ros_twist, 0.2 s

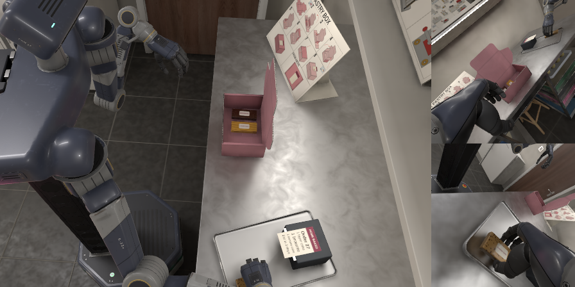R 479 -415 21, 21 5 -98, -21 98 0, 41, tips 15 19 124, 21 75 125, 4 75 125, -13 72 121, -28 72 109. L 293 298 193, 21 -14 -97, -82 51 -25, 50, tips 15 -15 124, 21 -79 126, 4 -80 125, -12 -80 121, -28 -82 109. Base. Camera 315 -644 1130, 8 55 -83, 99 -12 2

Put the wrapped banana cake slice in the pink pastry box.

right_twist: {linear: {x: 0.002, y: -0.001, z: 0.048}, angular: {x: 0.00, y: 0.00, z: 0.00}}
right_gripper: {position: 0.026}
right_thumb: {thumb_x: -0.003, thumb_y: 0.006, thumb_z: 0.001}
right_index: {index_x: 0.000, index_y: 0.000, index_z: 0.000}
right_middle: {middle_x: 0.000, middle_y: 0.000, middle_z: 0.000}
right_ring: {ring_x: 0.000, ring_y: 0.000, ring_z: 0.000}
right_little: {little_x: 0.000, little_y: 0.000, little_z: 0.000}
left_twist: {linear: {x: 0.000, y: 0.000, z: 0.000}, angular: {x: 0.00, y: 0.00, z: 0.00}}
left_gripper: {position: 0.049}
left_thumb: {thumb_x: 0.000, thumb_y: 0.000, thumb_z: 0.000}
left_index: {index_x: 0.000, index_y: 0.000, index_z: 0.000}
left_middle: {middle_x: 0.000, middle_y: 0.000, middle_z: 0.000}
left_ring: {ring_x: 0.000, ring_y: 0.000, ring_z: 0.000}
left_little: {little_x: 0.000, little_y: 0.000, little_z: 0.000}
cmd_vel: {linear: {x: 0.000, y: 0.000}, angular: {z: 0.00}}
